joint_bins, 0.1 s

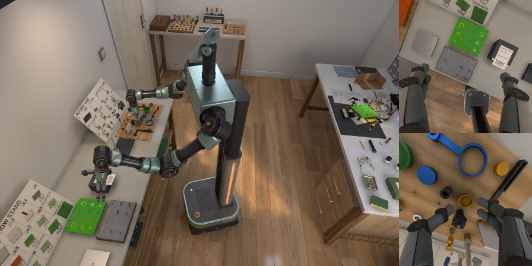R joints 14 30 73 30 -89 -107, 481 -451 62, 0 2 -100, -16 99 2, 43, tips 0 -30 146, 12 29 147, -12 29 146. L joints 44 0 84 0 -110 90, 655 237 324, 29 0 -96, 0 -100 0, 126, tips 0 75 145, 12 -74 147, -12 -74 147. Torso joints 891. Base. Camera 324 923 1384, -16 -64 -75, -97 24 0

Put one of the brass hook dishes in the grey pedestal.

128 127 126 127 130 127 86 128 128 128 128 128 128 128 128 128 128 128 128 128 128 128 255 128 128 128 128 128 128 128 128 128 128 128 128 128
